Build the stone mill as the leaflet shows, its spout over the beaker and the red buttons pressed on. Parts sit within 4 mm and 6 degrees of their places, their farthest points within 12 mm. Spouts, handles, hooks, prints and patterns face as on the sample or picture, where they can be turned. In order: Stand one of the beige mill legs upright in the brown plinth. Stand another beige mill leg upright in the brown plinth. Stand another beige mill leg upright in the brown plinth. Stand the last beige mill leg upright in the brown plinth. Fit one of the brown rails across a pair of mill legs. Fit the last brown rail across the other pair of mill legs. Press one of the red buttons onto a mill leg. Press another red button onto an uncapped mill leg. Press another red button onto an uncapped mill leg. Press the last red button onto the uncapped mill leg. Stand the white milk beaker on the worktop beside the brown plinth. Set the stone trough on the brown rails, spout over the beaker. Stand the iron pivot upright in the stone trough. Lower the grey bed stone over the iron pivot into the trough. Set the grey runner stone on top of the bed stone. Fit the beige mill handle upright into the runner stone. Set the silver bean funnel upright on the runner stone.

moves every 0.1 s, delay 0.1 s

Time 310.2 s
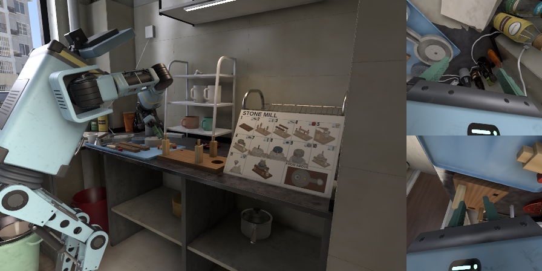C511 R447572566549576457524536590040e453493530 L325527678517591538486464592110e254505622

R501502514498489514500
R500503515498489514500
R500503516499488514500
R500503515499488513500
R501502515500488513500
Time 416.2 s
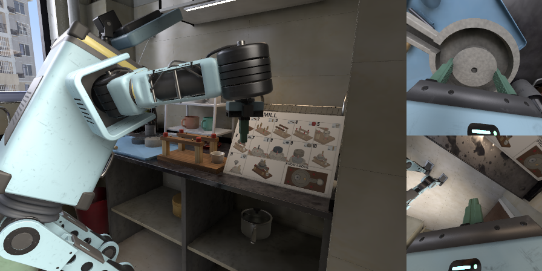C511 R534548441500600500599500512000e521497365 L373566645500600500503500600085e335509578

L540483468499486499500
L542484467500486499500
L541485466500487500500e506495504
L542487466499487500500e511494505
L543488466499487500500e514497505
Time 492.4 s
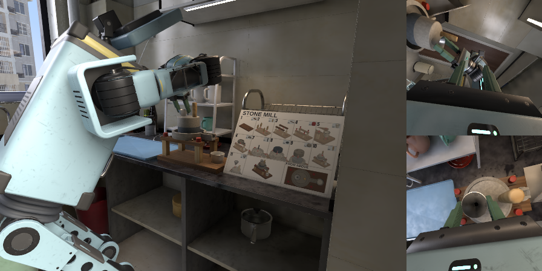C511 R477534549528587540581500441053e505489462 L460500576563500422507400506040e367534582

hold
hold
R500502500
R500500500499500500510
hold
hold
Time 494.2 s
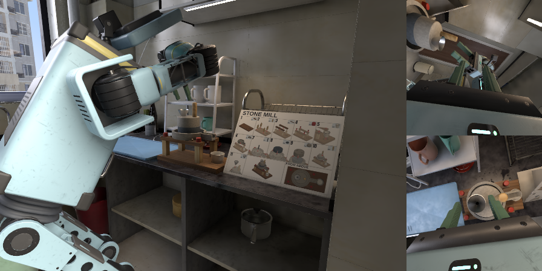C511 R477518548528588539581500442063e502481462 L460500576563500422507400506040e367534582

hold
hold
L501507497502499501495e499505498
L503516492504497503500e497510496
L505528487507495505495
L506537483510493506495
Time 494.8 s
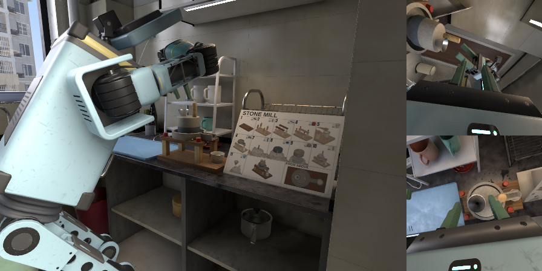C511 R477518548528588539581500442063e502481462 L461505574565506424510401502034e365538580

L507542481511493507500
L508545479511492508495e480502497
L508545479512492508500e480498498
L507545480512492508495
L507540482510493507500
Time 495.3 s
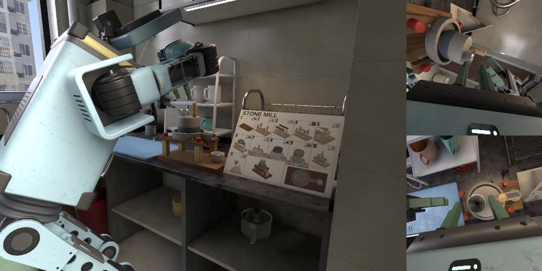C511 R477518548528588539581500442063e502481462 L465529563573530438525405483020e355539579

L507535483508495505495
L507525487505497503500
L506516490502498502495
L504509494501499501500
L503505496500500500497
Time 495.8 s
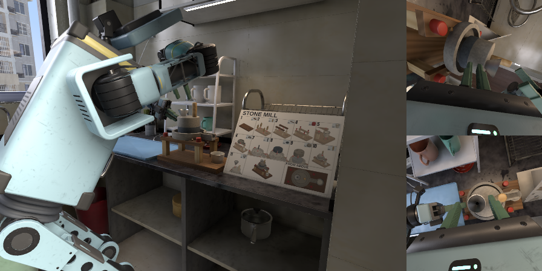C511 R477518548528588539581500442063e502481462 L469544555574542448534409475010e354541578

L502502498500500500500
L501501500500500500497
hold
hold
hold
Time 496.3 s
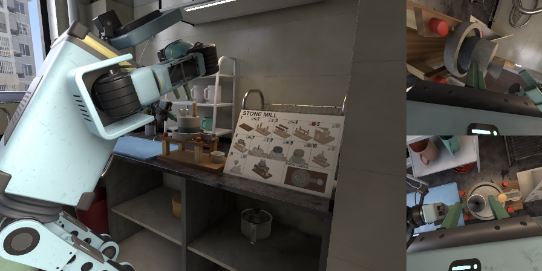C511 R477518548528588539581500442063e502481462 L470545555574542448533409475000e355542578

L502500498
L505500496
L506500495
L506500496
L505499498
L504500499
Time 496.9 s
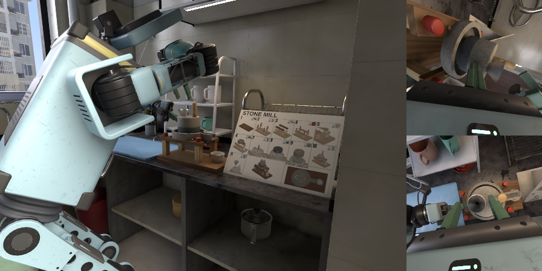C511 R477518548528588539581500442063e502481462 L472545553574542448533409475000e358543578

L504500499
L504500499
hold
R501500500
L502500498
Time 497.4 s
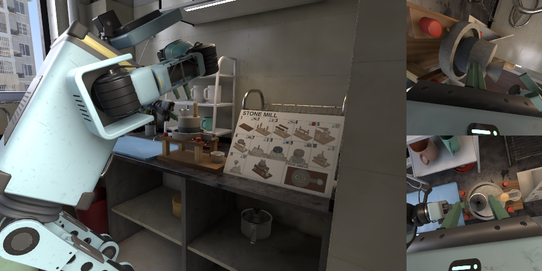C511 R477518549528588539581500442063e502481462 L473545553574542448533409475000e359543578

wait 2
R500497499 L500499500
R500493498 L496497502
R499488497 L490493507
R497485497 L485491510500500500540e486488503
R497483497 L483487512500500500540
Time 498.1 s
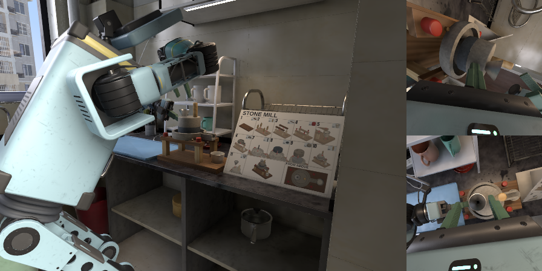C511 R477514548528588539581500441063e501478461 L470543555574542448533409475000e355540578

R498483497 L482482514500500500540
R499488498 L480478514500500500540
R499493499 L480475515500500500529
R499496499 L480474515
L482476513
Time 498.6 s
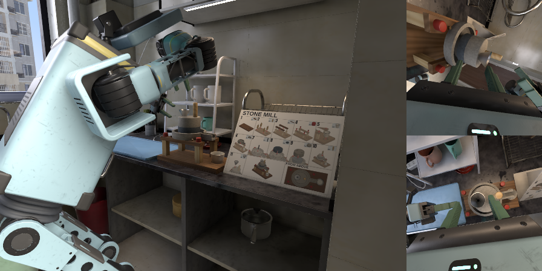C511 R476507547528588539581500442063e500475461 L459531563575542448533409475060e346532579

L486482509
L491488506
L496494503
hold
hold
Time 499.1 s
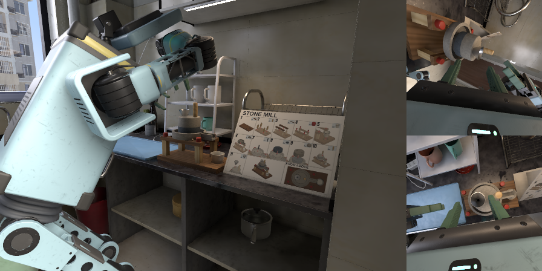C511 R476507546528588539581500442063e500475461 L454524566575542448533409475060e343529579

hold
hold
hold
hold
hold
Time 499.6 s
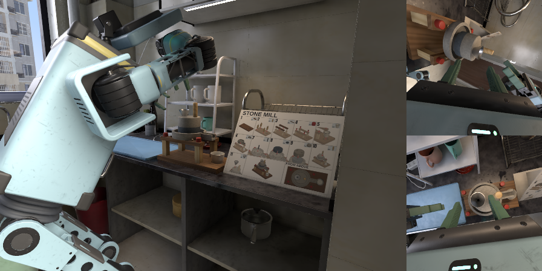C511 R476507546528588539581500442063e500475461 L454524566574542448533409475060e343529579

hold
hold
hold
hold
hold
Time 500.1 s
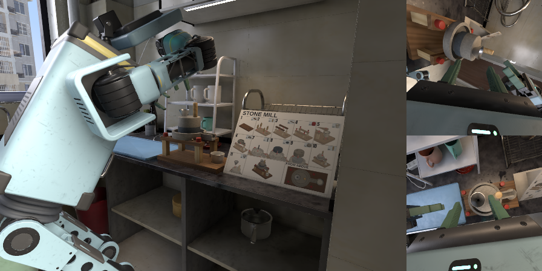C511 R476507546528588539581500442063e500475461 L454524566574542448533409475060e343529579

done
